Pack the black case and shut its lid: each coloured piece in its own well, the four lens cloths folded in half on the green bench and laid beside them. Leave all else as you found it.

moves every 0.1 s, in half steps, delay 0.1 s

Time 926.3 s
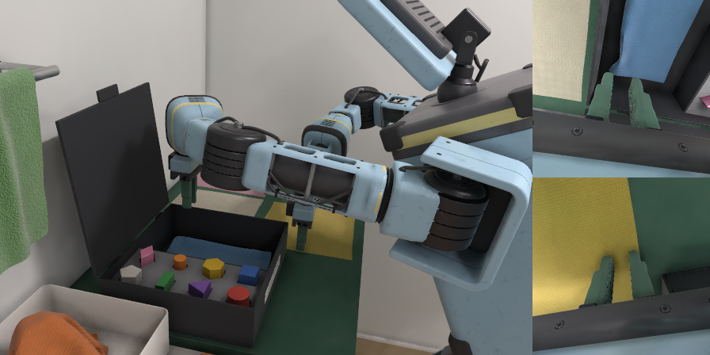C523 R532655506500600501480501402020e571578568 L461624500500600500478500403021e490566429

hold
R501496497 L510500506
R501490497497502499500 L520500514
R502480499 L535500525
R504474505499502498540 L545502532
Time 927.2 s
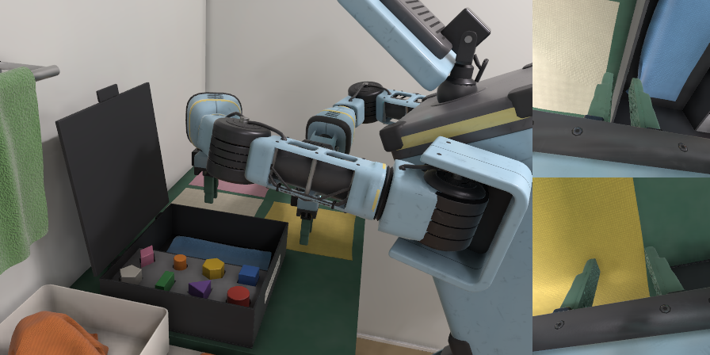C523 R536648509500600500478500402060e575575572 L476624511500600500478500403021e492565436

R528498520 L554504538500500500500e514500529
R528500520 L552502537
R526500521 L552500537
R528500522 L554502538500500500539
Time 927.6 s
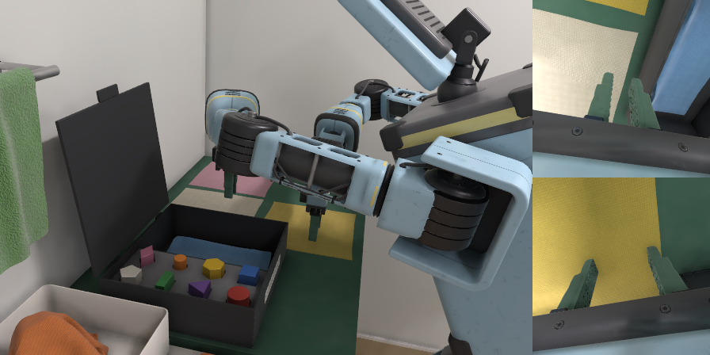C523 R542648513500600499478500402060e580574577 L487625519500600500478500403021e495565443

R528498522 L553508536
R528498520 L553516532
R528500520 L549526527
R528500520 L548532525
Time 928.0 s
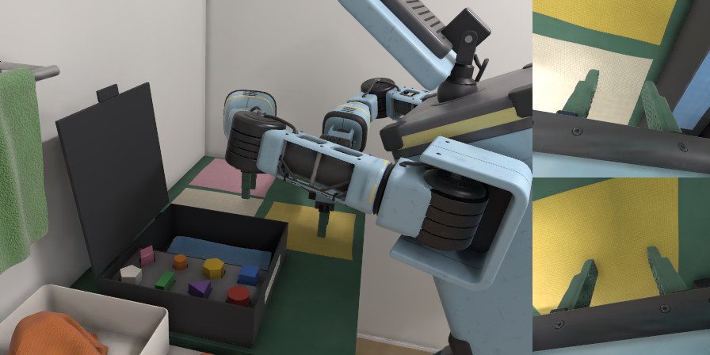C523 R548648518500600499478499402060e586574582 L498628526500600500478500403060e499567450

R528500520 L549538523e517512525
R528498520 L548538521
R528500520e529492517 L546536522
R526502521 L546538522
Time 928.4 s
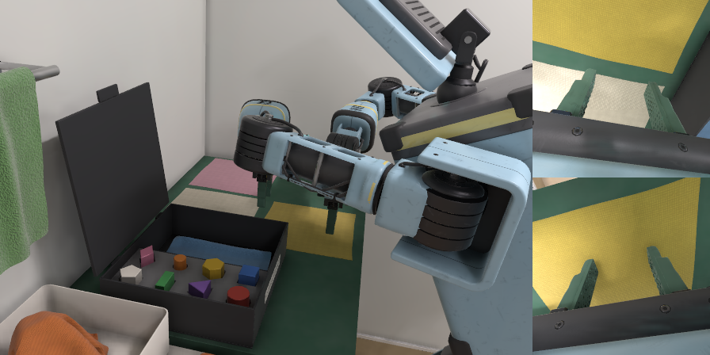C523 R554648522500600499478499402060e592573586 L509636531500600499478499403060e503570456

R526506521 L543542519
R524512517 L537546517
R516520510 L526548512
R507524505 L513548505
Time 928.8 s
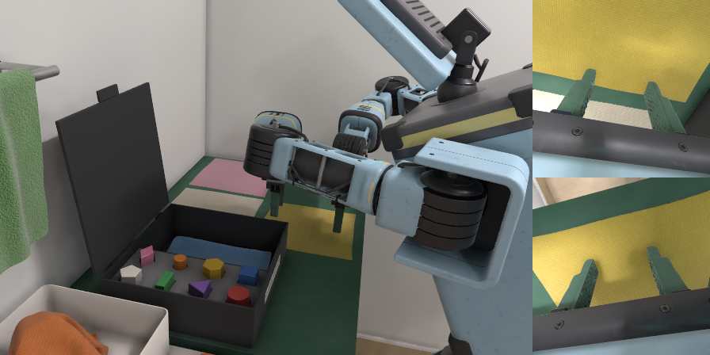C523 R558650526500600499478499402060e597574589 L516646535500600499478499402060e507576461

R501520502 L503538501
R500514500 L500526500
R500508500 L500514500
hold
